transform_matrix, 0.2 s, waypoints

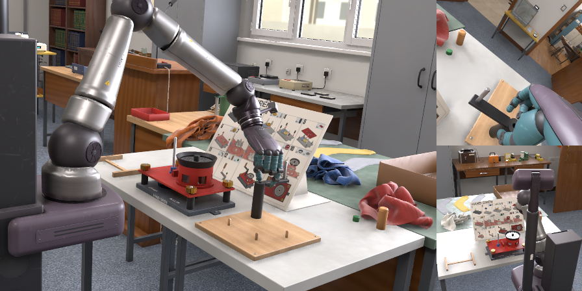R 523 -133 101, 0 0 -100, 2 -100 0, 21, tips 15 22 124, 15 71 125, 6 44 74, -10 40 66, -22 39 60. Base. Camera -405 -1067 489, 61 75 -23, 78 -61 8
matrix: 1.000 0.018 -0.004 0.523 0.018 -1.000 0.001 -0.133 -0.004 -0.001 -1.000 0.101; gripper: 0.021; thumb: 0.015 0.022 0.124; index: 0.015 0.071 0.125; middle: 0.006 0.044 0.074; ring: -0.010 0.040 0.066; little: -0.022 0.039 0.060
base: 0.000 0.000 0.000

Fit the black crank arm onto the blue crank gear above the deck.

matrix: 1.000 0.019 -0.003 0.523 0.019 -1.000 0.001 -0.134 -0.003 -0.001 -1.000 0.097; gripper: 0.015; thumb: 0.015 0.025 0.124; index: 0.015 0.067 0.125; little: -0.021 0.039 0.059
